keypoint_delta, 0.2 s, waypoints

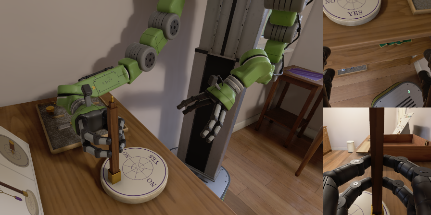R -79 298 345, 64 1 -77, -77 -1 -64, 9, tips 19 -12 146, 18 13 146, -18 12 146, -18 -13 146. L 137 345 536, -65 72 -24, -40 -5 92, 126, tips 18 74 147, 18 -74 147, -18 -74 147, -18 74 147. Camera 430, 5 49 87, 100 -10 0

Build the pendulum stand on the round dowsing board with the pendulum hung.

R501502502493496494507496506t500526485i500461474m500465479r500535480 L500500500500500501500500501
